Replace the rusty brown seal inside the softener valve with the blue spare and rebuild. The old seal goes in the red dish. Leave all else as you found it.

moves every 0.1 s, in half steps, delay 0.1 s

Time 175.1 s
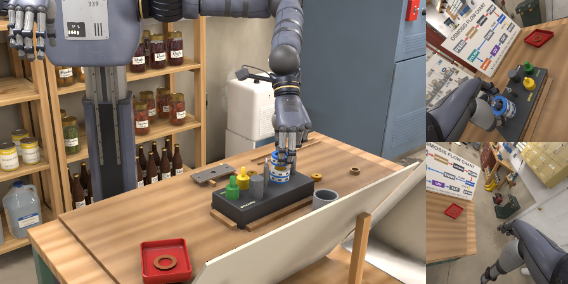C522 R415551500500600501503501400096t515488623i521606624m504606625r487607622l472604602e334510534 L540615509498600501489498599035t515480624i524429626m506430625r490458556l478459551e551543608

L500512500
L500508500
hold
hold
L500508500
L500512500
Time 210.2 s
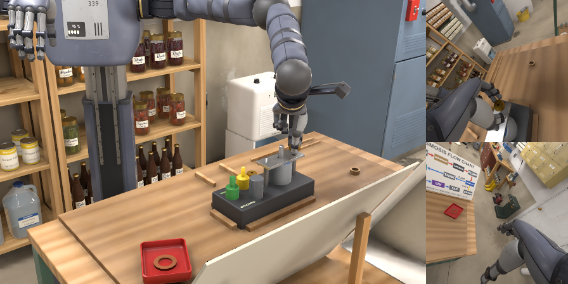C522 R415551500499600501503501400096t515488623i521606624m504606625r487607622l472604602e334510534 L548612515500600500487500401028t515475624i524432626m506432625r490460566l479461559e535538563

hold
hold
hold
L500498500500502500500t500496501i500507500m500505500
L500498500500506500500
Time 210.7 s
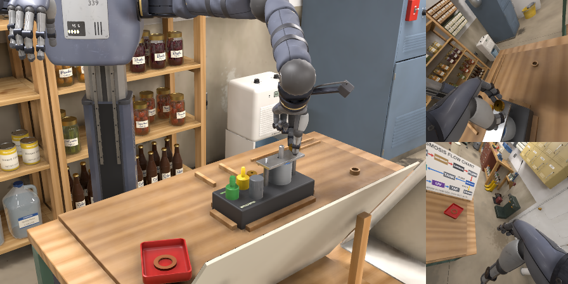C522 R415551500499600501503501400096t515488623i521606624m504606625r487607622l472604602e334510534 L549612515500600500490500401028t515475624i524432626m506432625r490460566l479461559e535537563

L498498501500512500500t500496500i500508499m500505500
L498500501500522500500t500494499i500503499m500501499
L500500500500554500500t500492498i499505498m500503498
L500500500500586500500t501486496i498508497m500506497r500500497l500500497e518480529
L498500501500602500500t501481494i498511497m500509497l501500497
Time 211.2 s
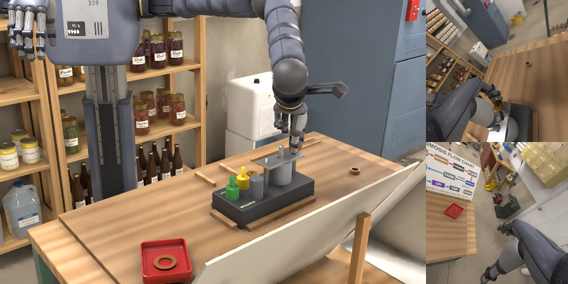C522 R415551500500600501503501400096t515488623i521606624m504606625r487607622l472604602e334510534 L549612515500600500460500408019t516471625i524438626m506437625r490460566l479461559e537534566

L498500501500606500500r500500497
L500500503500606500500r500500497l501499498e538504572
L500500503500606500500l500500498e541520585
L498500501500606500500i498511496r500500497l500500498
L500500500500604500500r500500497l500500498
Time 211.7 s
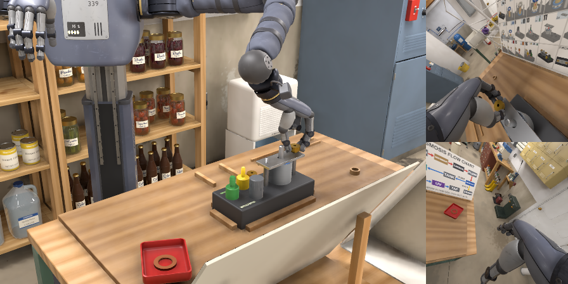C522 R415551500500600501504501400096t515488623i521606624m504606625r487607622l472604602e334510534 L549612515500600500402500482017t516470624i524438626m506437625r490460561l479460555e547536585

L501500502498604501500
L500500503498606501500r500499498l500499498
L500500503500606500500
L501500502500604500500
L501500502498594501500t500482494r499499498l500499499
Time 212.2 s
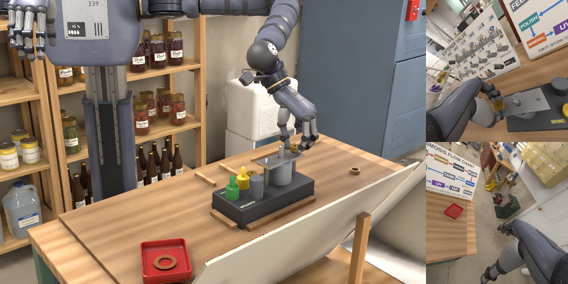C522 R415551500500600501504501400096t515488623i521606624m504606625r487607622l472604602e334510534 L548612516501600501430500571017t516470624i524438626m506437625r490459558l479459552e551542611

L501500502500582503500
L501500502500574503500
L503500503500570503500r500498499
L503500503498566501500
L501500502500562500500
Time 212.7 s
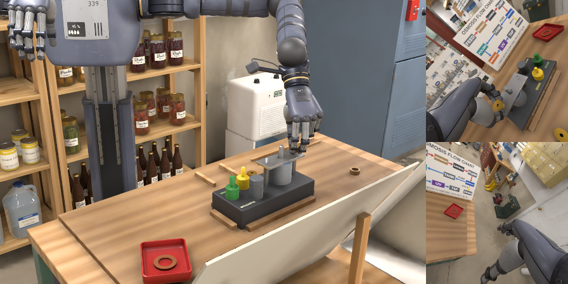C522 R415551500500600501503501400096t515488623i521606624m504606625r487607622l472604602e334510534 L549612516500600500495500600017t515470624i524438626m506437625r490457556l478458551e551544617

L503498500500540500500
hold
hold
hold
L501500502500496500500t500491497i499505498m500504498
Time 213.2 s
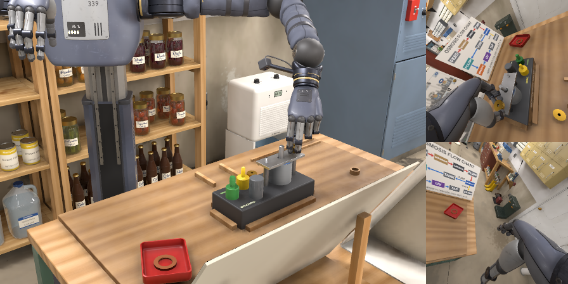C522 R415551500500600501503501400096t515488623i521606624m504606625r487607622l472604602e334510534 L549612516500600500519500598017t515470624i524438626m506437625r490457556l478458551e551543616

L501500502500494500500t500501500i500501500m500501500
L501500502500488500500t500501500i500499500m500499500
L501500502500480500500t500502500i500497500m500497500
L501500502500462500500t500503500i500496500m500496500
L500500500502444499500
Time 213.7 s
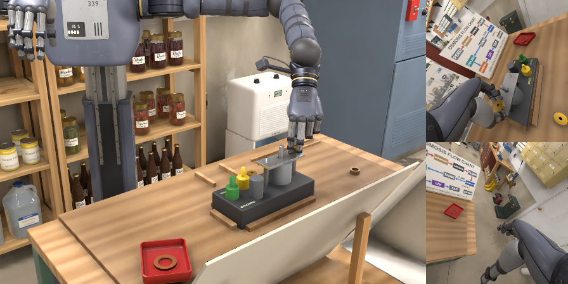C522 R415551500500600501503501400096t515488623i521606624m504606625r487607622l472604602e334510534 L549612516500600500506500600023t515472624i524435626m506435625r490457556l478458551e551543617

L497500500500436500500t500501500
L497498500500428500500
L499498498500422500500i499499500r500501502l500501503
L500498497499416498500r500504503l500501504
L500500497500406500500r500503503l500501504
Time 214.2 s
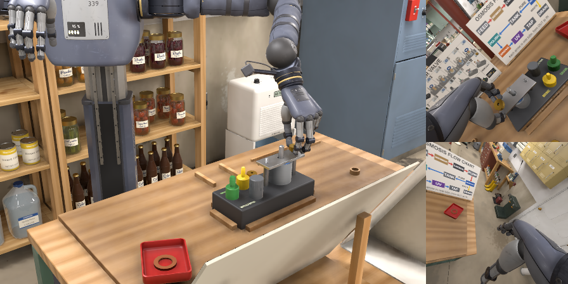C522 R415551500500600501504501400096t515488623i521606624m504606625r487607622l472604602e334510534 L549612516500600501445499584027t515474624i524432626m506432626r490458557l478459553e551542612

L499500498500396500500r500501506l501501504
Re500500500 L499500498500394500500r500500505l501501503e489484401
L499500498502394499500r500500504l501501503
L502498499502392499500r500500502
L498500501503392500500r500500502
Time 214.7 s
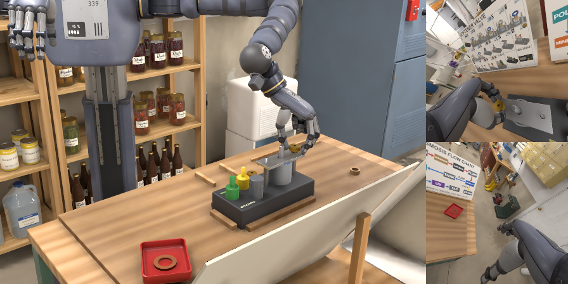C522 R415551500499600501503501400096t515488623i521606624m504606625r487607622l472604602e334510534 L549612516500600499400500505027t515474624i524432626m506432626r490460564l479461558e548540588

L497500500501392502500l500500501e468498415
L499502498501394502500
L499500498500394500500r500500501
L498500501502404499500e473510447
L498500501502436499500
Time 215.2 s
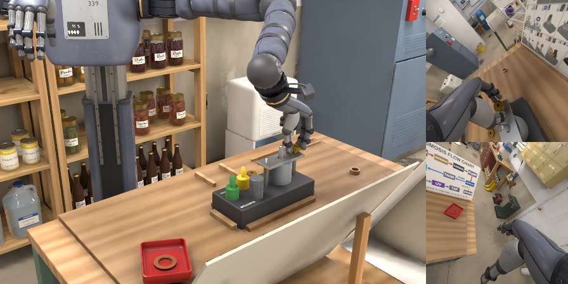C522 R415551500500600501503501400096t515488623i521606624m504606625r487607622l472604602e334510534 L549612515500600500440500420027t515474624i524432626m506432626r490460566l478461560e540541570

L500498500500466500500
L500498500498478501500
L500498500498480501500
L500500500500480500500
L500502500500480500500
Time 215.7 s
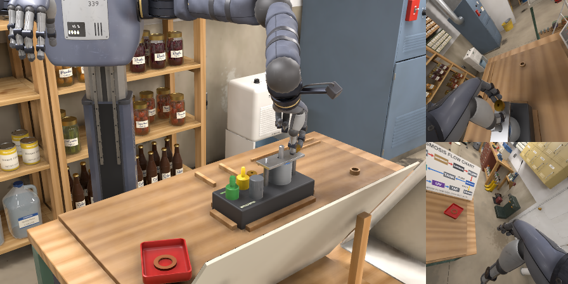C522 R415551500500600501503501400096t515488623i521606624m504606625r487607622l472604602e334510534 L549611515500600500468500405027t515474624i524432626m506432626r490460566l478461560e538542567

L500500500500480500500
L500500500500480500500
Re500500500 L496502501501480502500e489478483
Re500500500 L498500501501482502500e484454477
L503496500499488498500
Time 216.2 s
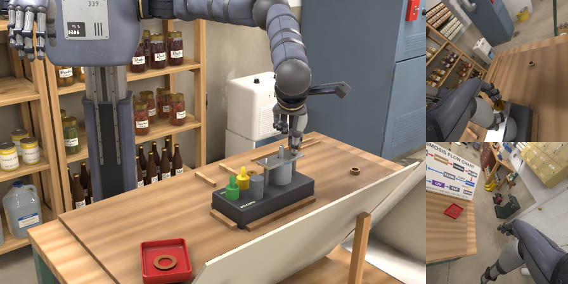C522 R415551500499600501503501400096t515488623i521606624m504606625r487607622l472604602e334510534 L548612516500600501486500401027t515474624i524432626m506432626r490460566l478461560e535538563

hold
L501500502
hold
hold
Li500503500m500501500
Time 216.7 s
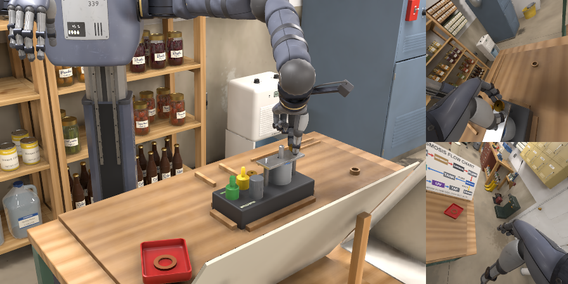C522 R415551500500600501503501400096t515488623i521606624m504606625r487607622l472604602e334510534 L549612516500600500490500400027t515474624i524432626m506432626r490460566l478461560e535537563

L499498498500502500500t500495500i500507500m500506500
L499498498500506500500
L498500501500512500500i500507499m500506499
L498500501500522500500i500505498m500503498e503490503
L500500500500554500500t500490497i499507498m500505498r500499498l500500498
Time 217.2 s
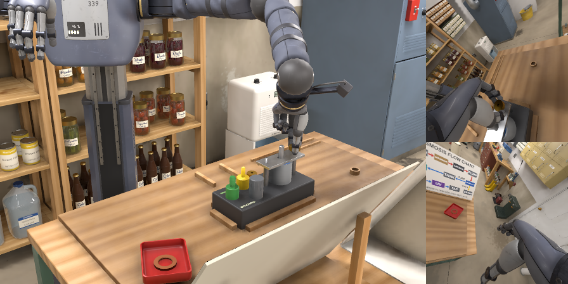C522 R415551500500600501504501400096t515488623i521606624m504606625r487607622l472604602e334510534 L549612516500600500484500401020t516472625i524437626m506437626r490460566l478461560e536536563

L499500498500586500500t501482494i498509497m500507497r500500497l501500497
L500500500500602500500t501481494i498510497m500508497r500500497
L500500500500606500500r500500497l501499497
L498500501500606500500r500500497e536506566
L498500501500606500500r500500497l500500498
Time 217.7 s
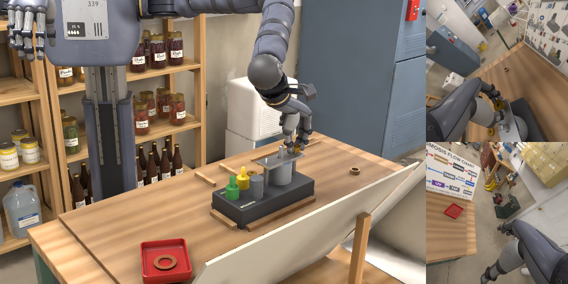C522 R415551500500600501503501400096t515488623i521606624m504606625r487607622l472604602e334510534 L549612515500600500416500445018t516470624i524438626m507437625r490460562l479460556e543534576

L500500500500606500500r500500497l500500498e538528592
L500500500500606500500
L501500502500604500500r500499497l500499498
L500500503500606500500
L498500501500606500500
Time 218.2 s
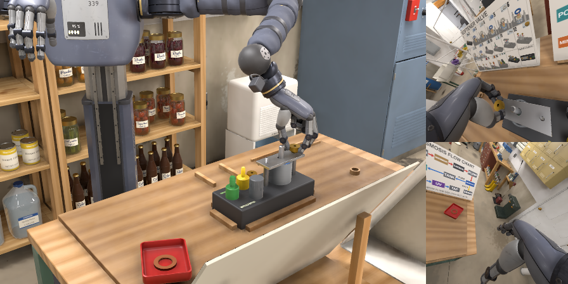C522 R415551500500600501504501400096t515488623i521606624m504606625r487607622l472604602e334510534 L549612516500600500408500539018t516470624i524438626m507437625r490459558l479460553e550540602

L498500501498604501500r499499499l500499498
L501500502498594501500
L501500502501582502500
L501500502501574502500r500498499
L500500500500570503500
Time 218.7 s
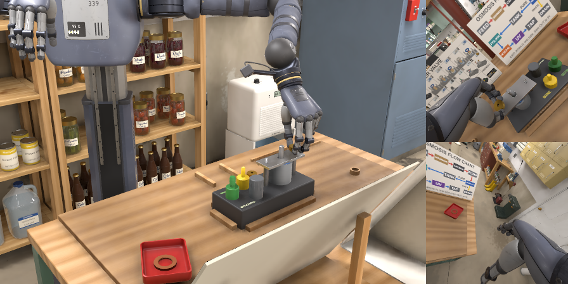C522 R415551500500600501503501400096t515488623i521606624m504606625r487607622l472604602e334510534 L549612516500600501470499595018t516470624i524438626m507437625r490458556l478458551e551543617

L501500502498568501500
L501500502500562500500
L500500500500540500500
hold
hold
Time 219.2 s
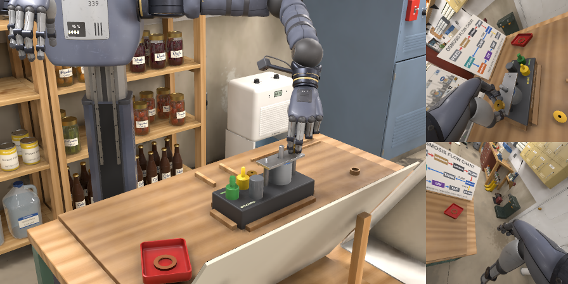C522 R415551500500600501503501400096t515488623i521606624m504606625r487607622l472604602e334510534 L549612516500600500518500598018t516470624i524438626m507437625r490457556l478458551e551543615

hold
L500500500500498500500t500491497i499505498m500504498
L500500500500494500500t500501500i500501500m500501500
L500500500500488500500t500501500i500498500m500498500
L500500503500480500500t500502500i500497500m500497500
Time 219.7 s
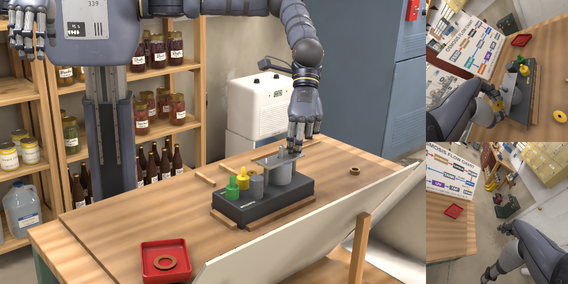C522 R415551500500600501503501400096t515488623i521606624m504606625r487607622l472604602e334510534 L549612516500600500514500599021t516472624i524437626m507436625r490457556l478458551e551543616

L500500503502462499500t500503500i500496500m500496500
L500500500502444499500
L499500498500436500500t500501500i500498500
L499498498500428500500i500497500r500501501l500501501
L499498498499422498500i499498500r500501502
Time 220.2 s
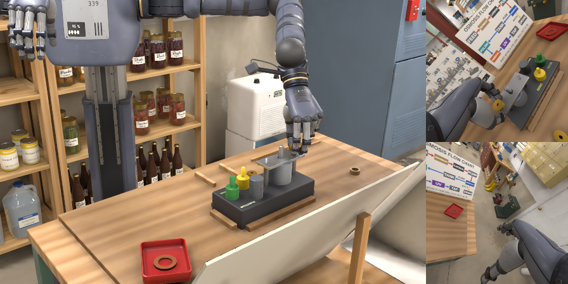C522 R415551500500600501504501400096t515488623i521606624m504606625r487607622l472604602e334510534 L549612516500600501465499594027t516474624i524432626m507432626r490457556l478459551e551543616

L499498498499416498500i499500500r500502506l500501504
L499500498500406500500t499500500r500501504l501501504
Re500500500 L500500497500396500500r500503504l501501506e495486414
L500500497500392500500r500502504
L500496497502392499500l500500503
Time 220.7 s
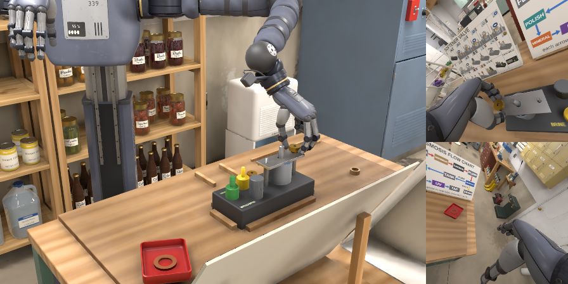C522 R415551500499600500503501400096t515488623i521606624m504606625r487607622l472604602e334510534 L549612515499600499406500533027t515474624i523432626m507432626r490461563l479461557e550540598

L498500501502394499500l500500502
L498500501502394499500r500499501e469492404
L500502500503394500500r500499501
L499500498501392502500r500499501
L497500500501392502500
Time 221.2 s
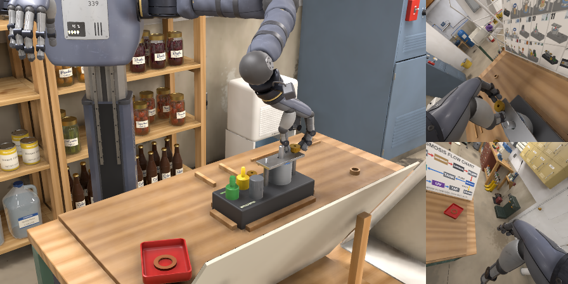C522 R415551500500600500503501400096t515488623i521606624m504606625r487607622l472604602e334510534 L549612516500600500420500440027t515474624i523432626m507432626r490460565l478461559e543540575

L500500500500404500500r500500501e473508447
L500500500500436500500
L500498500500466500500
L498498501500478500500
L500498500500480500500
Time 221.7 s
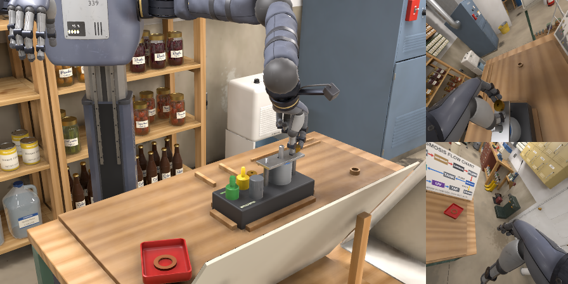C522 R415551500500600501503501400096t515488623i521606624m504606625r487607622l472604602e334510534 L549612515500600500463500407027t515474624i523432626m507432626r490460566l478461559e538542567

L500500500500480500500
L500502500500480500500
L500500500500478500500
L498500501500478500500
Re498500501 L497502500501480502500e489474483
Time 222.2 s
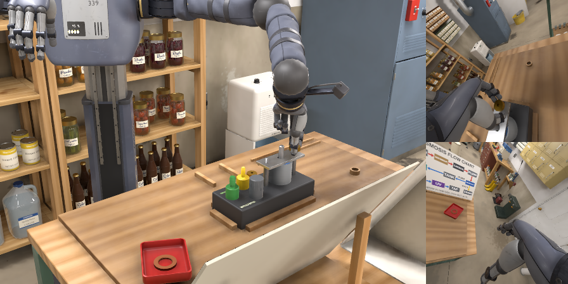C522 R415551500500600501503501400096t515488623i521606624m504606625r487607622l472604602e334510534 L549612515500600500482500402027t515474624i523432626m507432626r490460566l478461559e537543565

L500500500500484500500e484454480
L504494499499490498500
hold
hold
hold
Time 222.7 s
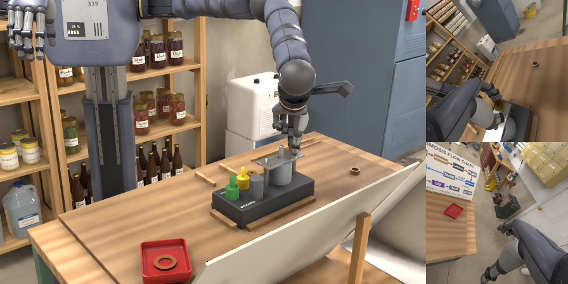C522 R415551500500600501503501400096t515488623i521606624m504606625r487607622l472604602e334510534 L549612515500600500490500400027t515474624i523432626m507432626r490460566l478461559e535537563

L500500500500502500500t500495500i500507500m500506500
L497500500500506500500
L497500500500512500500i500507499m500506499
L500500500500522500500m499502499
L500500500498554501500t501490498i499506498m499505498r500500498l501500499e510480515
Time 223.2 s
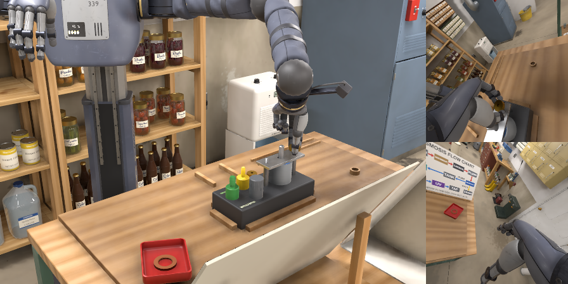C522 R415551500500600501504501400096t515488623i521606624m504606625r487607622l472604602e334510534 L549612516500600500481500402020t515472625i524437626m507436626r490460566l478461559e535537563

L500500500498588501500t501483495i499509497m499508497r500500497l501500497
L498500501500604500500t501481494i498510497m500509497
L498500501500606500500t501481493i498511496m500510496r500500497l501500497
L498500501500604500500t501481494r500500497e537512568
L498500501500604500500t500482494l500500498
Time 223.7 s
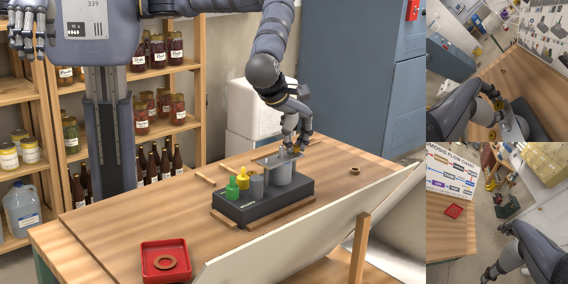C522 R415551500500600501504501400096t515488623i521606624m504606625r487607622l472604602e334510534 L549612515500600500411500454017t516470624i524438626m506437625r490460562l479461556e543534576

L498500501500606500500r500500497l500500498e538528592
L498498501500606500500
L500498503498606501500r500499497l500499498
L500500503498606501500
L500500503498606501500
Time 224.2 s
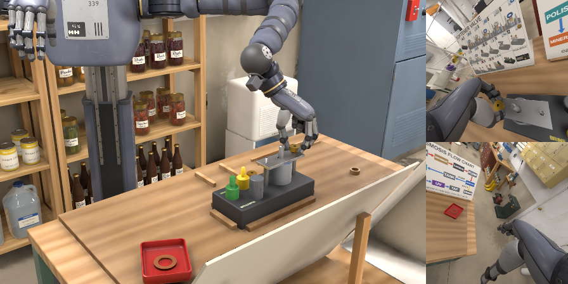C522 R415551500500600501504501400096t515488623i521606624m504606625r487607622l472604602e334510534 L549612515500600501412499548017t516470624i524438625m506437625r490460558l479460553e550540602

L500500503498604501500r499499499l500499498
L500500503498592501500
L500500503498582501500
L501500502500574500500t500482494r500499499
L501500502500570500500
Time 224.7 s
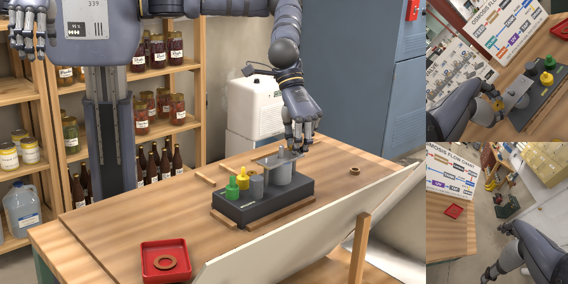C522 R415551500500600501503501400096t515488623i521606624m504606625r487607622l472604602e334510534 L548612516501600501477500597017t515470624i524438625m506437625r490459557l478459551e551543617

L501500502500566503500
L501498502500562503500
L503498500498540501500
hold
hold
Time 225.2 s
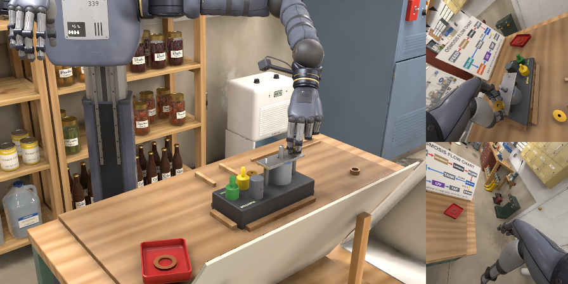C522 R415551500500600501503501400096t515488623i521606624m504606625r487607622l472604602e334510534 L549612516500600500519500598017t515470624i524438625m506438625r490458556l478459551e551543615

hold
L501498502500496500500t500486496i499508498m500507498r500499499
L501498502500494500500t500495499i500503499m500502499r500499500
L501500502502488499500t500501500i500499500m500499500r500501500
L500500500502480499500t500502500i499498500m500498500r500501500
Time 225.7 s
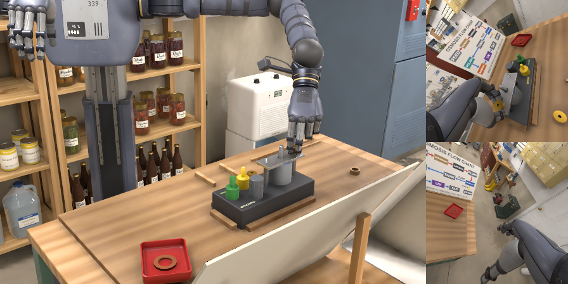C522 R415551500500600501503501400096t515488623i521606624m504606625r487607622l472604602e334510534 L549612516500600500514500599020t515471624i524437626m506436626r490458556l478459551e551543616

L498500501500462500500t500503500i499497500m500497500
L500500503500444500500t500503500i500497500
L500500500500436500500
L500500500500430500500t500501500
L499498498500422500500
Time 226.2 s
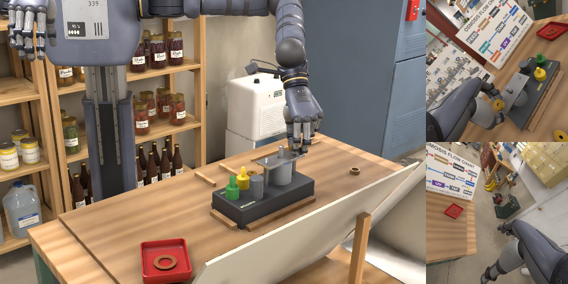C522 R415551500500600501504501400096t515488623i521606624m504606625r487607622l472604602e334510534 L549612516500600501465499594026t515475624i524433626m506433626r490459556l478459551e551543616

L499498498500414500500i500499500m500499500r500501502l500501501
L500500497500406500500t500499500
Re500500500 L500500497500398500500l501502503e495486414
L499500498502394499500r500500504l501501505
L500496497500392497500l500501504
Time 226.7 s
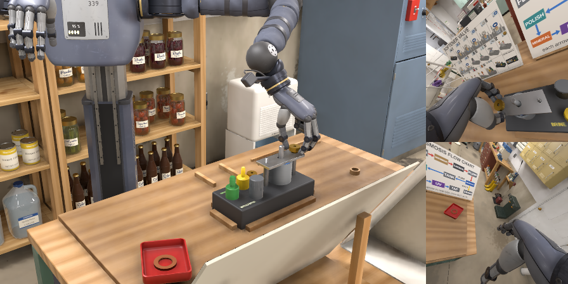C522 R415551500499600500503501400096t515488623i521606624m504606625r487607622l472604602e334510534 L549612516499600500406499534027t515474624i524432626m506432626r490460559l479461554e550540598

L499500498502392499500r500500503l500500502
L497500500503392500500r500500502l500500502e469492404
L498502501501394502500r500500502
L499500498500394500500r500500502
L500500500501392502500r500500502l501500502
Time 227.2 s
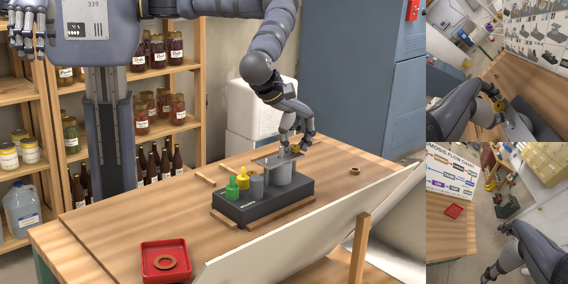C522 R415551500500600501503501400096t515488623i521606624m504606625r487607622l472604602e334510534 L549612515500600499420500440027t515474624i524432626m506432626r490460563l478461557e543540575

L500500500501404502500r500500502e473508447
L497500500501436502500r500500502
L498500501500464500500l500500501
L498500501500476500500
L500498500500478500500
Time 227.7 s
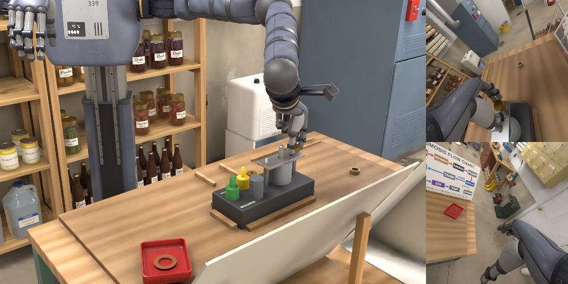C522 R415551500500600501504501400096t515488623i521606624m504606625r487607622l472604602e334510534 L548612516500600500464500407027t515474624i524432626m506432626r490460566l479461559e538542567

L500498500500480500500
L500500500500480500500
L500500500500478500500
L497502500500478500500e493490488
Re498498501 L498500501500480500500e486464480
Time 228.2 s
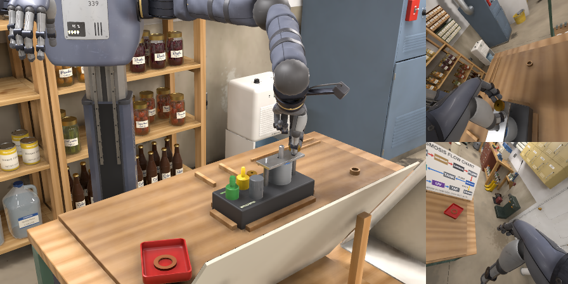C522 R415551500500600501503501400096t515488623i521606624m504606625r487607622l472604602e334510534 L548612516500600500483500401027t515474624i524432626m506432626r490460566l479461560e537542565

L503498500500484500500e486462483
L503496500
hold
hold
L500500500500504500500t500498500i500503500m500503500
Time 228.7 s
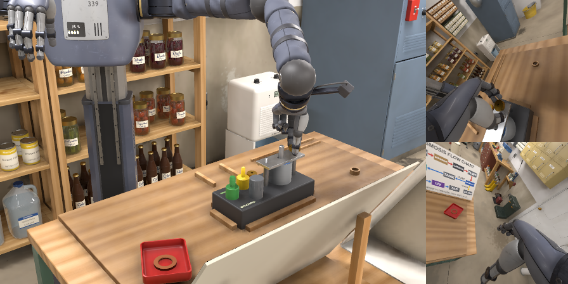C522 R415551500500600501503501400096t515488623i521606624m504606625r487607622l472604602e334510534 L549612516500600500490500400027t515474624i524432626m506432626r490460566l479461560e535537563

L500500500500506500500t500495500i500507500m500506500
L500500500500512500500
L500500500500522500500t500498500i500507499m500506499
L500500500500554500500t500496499i499503499m500503499
L500500500500588500500t500489497i498506498m500506497r500500498l500500498e519476533
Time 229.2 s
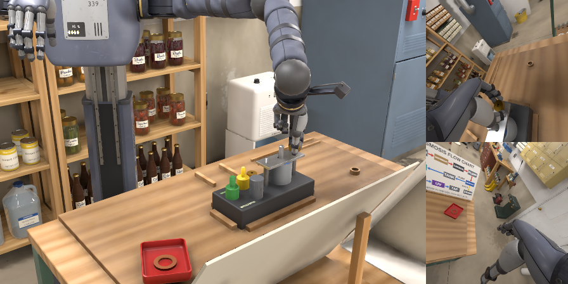C522 R415551500500600501504501400096t515488623i521606624m504606625r487607622l472604602e334510534 L549612516500600501469500405020t515472625i524438626m506437626r490460566l479461560e536536564

L500500500498604501500t501481494i498508497m499508496r500500497l501500497
L498500501500606500500t501480494i499510497m499509496
L498500501500604500500i499510497r500500497l501499497e537510568
L498500501500604500500r500500497
L498500501498606501500l500500498e538528592
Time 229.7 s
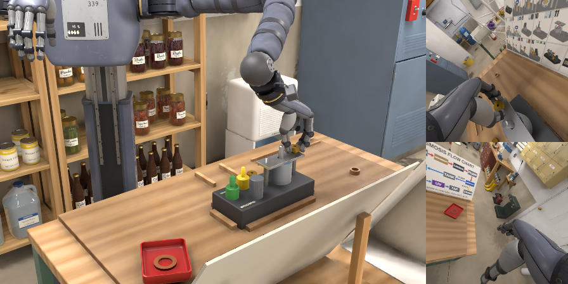C522 R415551500500600501504501400096t515488623i521606624m504606625r487607622l472604602e334510534 L549612515500600500404500472017t516470624i524438626m505438625r490460561l479460555e545535580

L501500502500606500500r500500497l500500498
L501500502499606498500
L501500502498604501500r500499497l500499498
L501500502498604501500
L501500502498604501500
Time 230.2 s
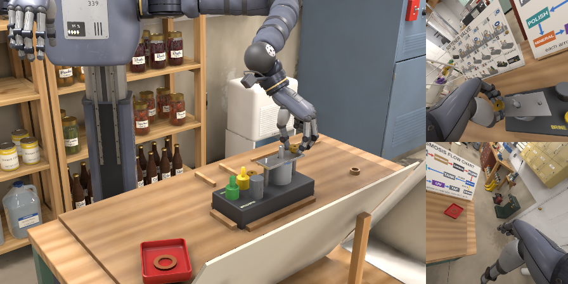C522 R415551500500600501504501400096t515488623i521606624m504606625r487607622l472604602e334510534 L549612516500600501423500564017t516470624i524438626m505438625r491459558l479460552e551541607

L501500502500594500500t500481494r499499499l500499499
L501500502500582500500
L501500502498574501500
L501500502500570503500t500482494i498511496r500499499l500499499
L503500500500568503500
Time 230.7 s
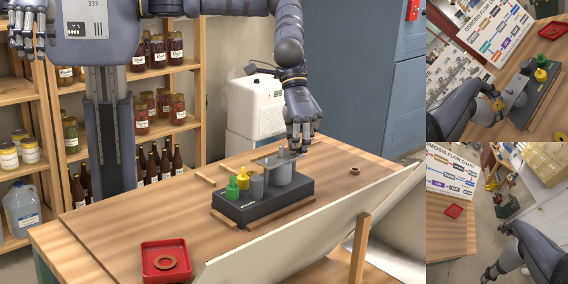C522 R415551500500600501503501400096t515488623i521606624m504606625r487607622l472604602e334510534 L548612516500600501489499599017t515470624i524438626m505437625r490458557l478458551e551543617

L503500500500562500500
L503498500499538498500
L503500500500514500500
hold
L503500500500500500500
